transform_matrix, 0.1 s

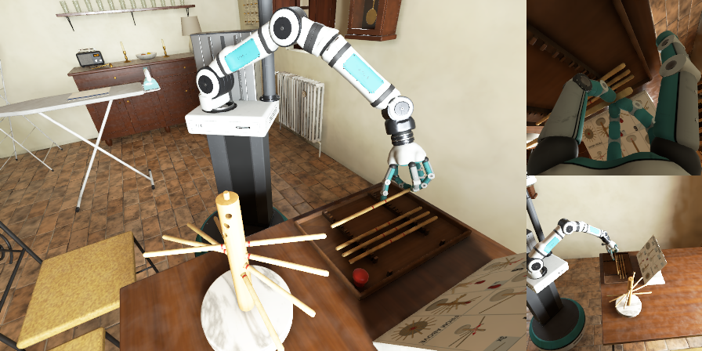R 295 712 92, 35 30 -89, 68 58 46, 5, tips 0 -10 131, 89 -29 145, 6 9 132, -6 9 132, -89 -29 145. Base. Camera 1008 452 589, -80 -24 -55, -24 97 -7
matrix: -0.648 0.678 0.348 0.295 0.762 0.575 0.298 0.712 0.001 0.458 -0.889 0.092; gripper: 0.005; thumb: 0.000 -0.010 0.131; index: 0.089 -0.029 0.145; middle: 0.006 0.009 0.132; ring: -0.006 0.009 0.132; little: -0.089 -0.029 0.145
base: 0.000 0.000 0.000

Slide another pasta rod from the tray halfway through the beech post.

matrix: -0.648 0.674 0.356 0.311 0.762 0.578 0.294 0.706 -0.008 0.461 -0.887 0.117; gripper: 0.000; thumb: 0.000 0.005 0.119; index: 0.090 -0.029 0.145; middle: -0.003 -0.005 0.118; ring: 0.002 -0.003 0.119
